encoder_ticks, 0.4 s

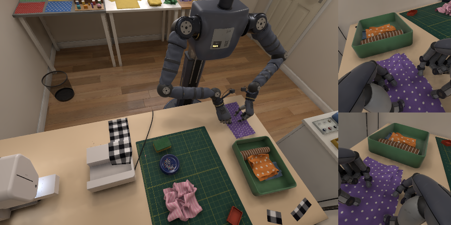R joints 34 27 -84 107 -1 -60 102, 415 44 773, 1 45 -89, 100 -3 0, 25, tips 15 19 124, 15 75 125, 7 43 74, -10 40 66, -21 39 60. L joints 24 53 -69 115 8 -39 88, 419 121 775, -1 -45 -89, -100 3 -1, 18, tips 15 -24 124, 15 -70 125, 6 -44 74, -10 -40 66, -21 -39 60. Torso joints 729. Base. Camera 874 -573 1677, -54 23 -81, 28 96 8
2438,2351,1094,3270,2031,1361,3214,25,15,19,124,15,75,125,7,43,74,-10,40,66,-21,39,60,2321,2652,1258,3354,2141,1608,3051,18,15,-24,124,15,-70,125,6,-44,74,-10,-40,66,-21,-39,60,729,0,0,2048

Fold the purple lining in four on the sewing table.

2427,2341,1094,3240,2019,1380,3217,25,15,19,124,15,75,125,7,43,74,-10,40,66,-21,39,60,2315,2649,1258,3339,2137,1621,3051,18,15,-23,125,15,-70,125,6,-44,75,-10,-41,66,-21,-39,60,729,0,0,2048
